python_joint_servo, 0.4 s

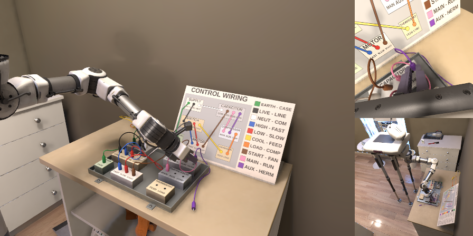R joints -9 87 108 114 -33 -74 -95, 674 -386 67, 64 -30 -70, -42 -91 0, 10. Torso joints 673. Base. Camera -19 -752 560, 78 49 -39, 53 -85 1
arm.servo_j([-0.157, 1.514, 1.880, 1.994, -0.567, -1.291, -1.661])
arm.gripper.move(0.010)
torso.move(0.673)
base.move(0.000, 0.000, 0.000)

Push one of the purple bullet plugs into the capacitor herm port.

arm.servo_j([-0.169, 1.516, 1.877, 2.005, -0.568, -1.292, -1.658])
arm.gripper.move(0.000)
